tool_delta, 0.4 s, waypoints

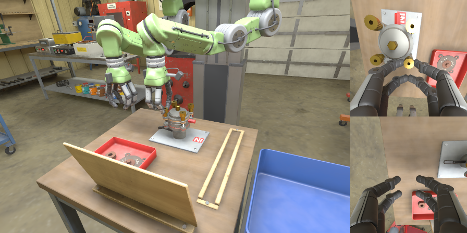R -221 305 699, 0 100 0, 89 0 -45, 32, tips 18 -24 146, 18 24 147, -18 24 146, -18 -24 147. L -69 296 627, 0 100 0, -40 0 -92, 16, tips 18 16 146, 18 -16 147, -18 -6 142, -18 5 142. Base. Camera 1251, -3 47 88, 100 5 0

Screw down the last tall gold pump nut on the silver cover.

R500500500500500500499t500500500i500500500m500500500r500500500 L508486500500500607485t500484493i500525488m500513493r500488493 B500500500
